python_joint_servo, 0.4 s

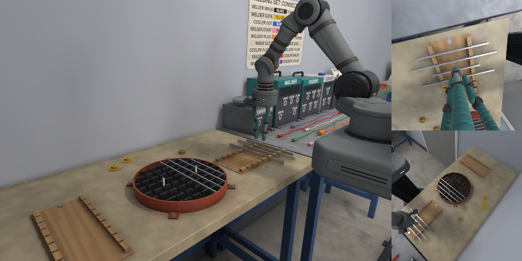R joints 48 -50 29 118 -10 38 52, 491 -105 81, 0 0 -100, -86 -50 0, 28. Torso joints 792. Base. Camera -124 810 440, 72 -63 -30, -66 -75 -1
arm.servo_j([0.846, -0.880, 0.512, 2.053, -0.166, 0.671, 0.900])
arm.gripper.move(0.028)
torso.move(0.792)
base.move(0.000, 0.000, 0.000)

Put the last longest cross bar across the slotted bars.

arm.servo_j([0.880, -0.856, 0.588, 2.054, -0.153, 0.581, 0.877])
